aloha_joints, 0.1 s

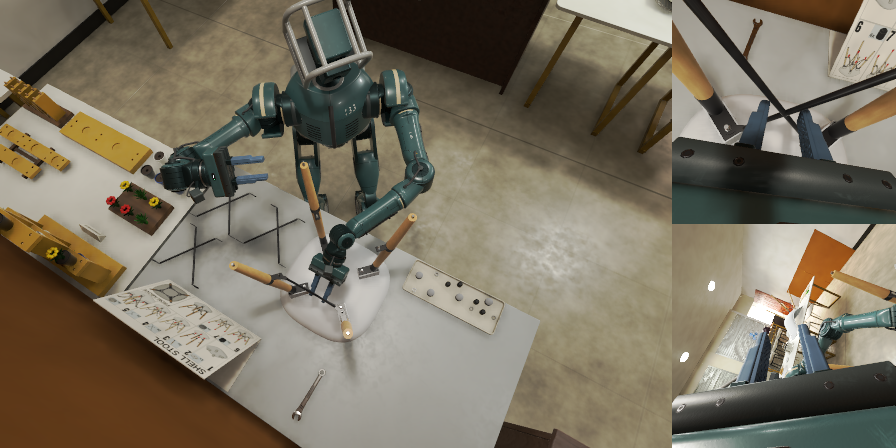R joints 92 54 -46 85 -26 67 14, 442 -175 1281, 3 100 4, 58 2 -81, 34. L joints 90 7 -94 67 -118 43 40, 660 -91 881, 64 -43 -64, -56 -83 0, 34. Torso joints 260. Base. Camera 922 10 2003, -40 -2 -91, 7 100 -6
[1.566, 0.127, -1.636, 1.176, -2.068, 0.753, 0.691, 0.31, 1.612, 0.937, -0.798, 1.479, -0.450, 1.163, 0.252, 0.31, 0.260, 0.000, 0.000, 0.000]

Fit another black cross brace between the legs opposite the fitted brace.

[1.593, 0.181, -1.628, 1.279, -2.082, 0.793, 0.738, 0.31, 1.590, 1.030, -0.838, 1.499, -0.495, 1.246, 0.297, 0.31, 0.260, 0.000, 0.000, 0.000]
